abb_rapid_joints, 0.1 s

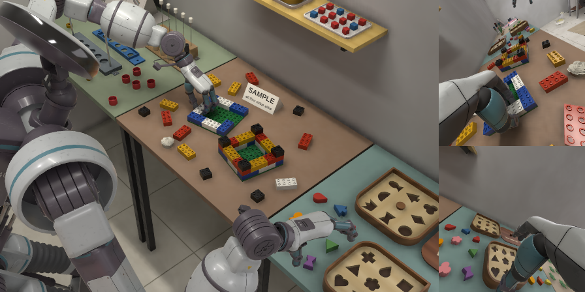R joints 38 30 33 133 38 -90 4, 596 -498 188, 37 -4 -93, 92 -11 38, 119, tips 21 -14 152, 30 130 154, 6 130 155. L joints 134 70 -122 109 113 -35 -42, 658 303 30, 4 -3 -100, -45 89 -4, 25, tips 22 -33 153, 30 -79 154, 6 -79 154. Torso joints 378. Base. Camera 4 -1107 1281, 34 65 -68, 89 -46 -1
T_ROB_R: MoveAbsJ [37.8,30.5,33.5,133.2,38.3,-90.2,3.6], vmax, fine, tool0;
T_ROB_R: g_MoveTo 119.0;
T_ROB_R: Set_thumb [21.3,-13.6,151.9];
T_ROB_R: Set_index [29.9,129.6,153.6];
T_ROB_R: Set_middle [5.8,130.3,154.5];
T_ROB_L: MoveAbsJ [133.7,70.1,-122.0,109.2,113.1,-35.3,-41.9], vmax, fine, tool0;
T_ROB_L: g_MoveTo 25.2;
T_ROB_L: Set_thumb [21.8,-33.2,152.8];
T_ROB_L: Set_index [29.6,-78.7,154.0];
T_ROB_L: Set_middle [5.9,-79.0,153.7];
Set_torso [378.4];
Set_base [0.0,0.0,0.0];

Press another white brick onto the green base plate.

T_ROB_R: MoveAbsJ [38.0,30.6,33.3,133.2,38.2,-90.3,3.7], vmax, fine, tool0;
T_ROB_R: Set_thumb [21.2,-13.5,151.9];
T_ROB_R: Set_index [30.0,129.5,153.6];
T_ROB_R: Set_middle [5.7,130.2,154.5];
T_ROB_L: MoveAbsJ [133.2,70.3,-121.6,109.2,113.4,-35.6,-42.2], vmax, fine, tool0;
T_ROB_L: g_MoveTo 11.1;
T_ROB_L: Set_thumb [21.8,-40.2,151.8];
T_ROB_L: Set_index [29.6,-73.7,153.0];
T_ROB_L: Set_middle [5.9,-77.0,153.7];
